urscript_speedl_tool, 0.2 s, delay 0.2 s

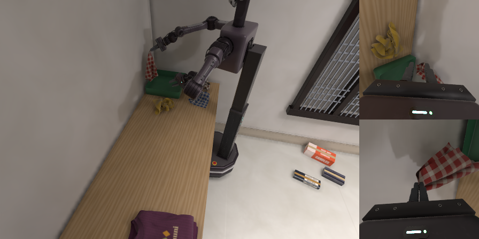R -226 711 1579, -86 51 -3, 50 83 -23, 2. L -42 831 1240, -75 56 35, -58 -81 3, 29. Base. Camera 1145, 2 70 71, 100 -2 0

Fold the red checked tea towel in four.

speedl(in_tool([0.000, 0.000, 0.000, 0.00, 0.00, 0.00]), a=5) # right
rq_move(255) # right
speedl(in_tool([0.000, 0.000, 0.000, 0.00, 0.00, 0.00]), a=5) # left
rq_move(189) # left
set_base([0.000, 0.000, 0.00])
